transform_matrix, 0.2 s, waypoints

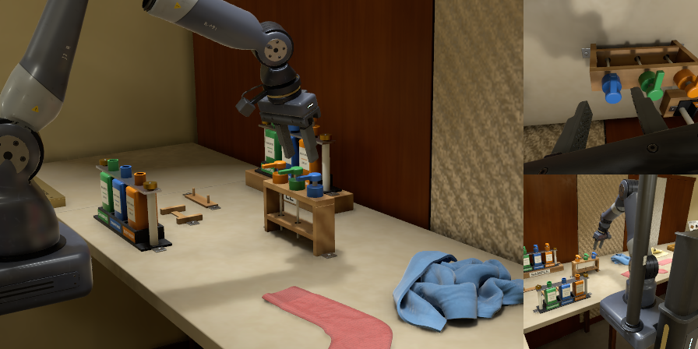R 586 -79 204, 32 9 -94, -28 96 0, 48. Base. Camera -243 -1394 549, 48 85 -24, 87 -50 -3
matrix: -0.908 -0.276 0.315 0.586 -0.261 0.961 0.089 -0.079 -0.328 -0.001 -0.945 0.204; gripper: 0.048
base: 0.000 0.000 0.000

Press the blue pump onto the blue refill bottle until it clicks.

matrix: -0.910 -0.273 0.312 0.587 -0.256 0.962 0.093 -0.079 -0.326 0.005 -0.945 0.204
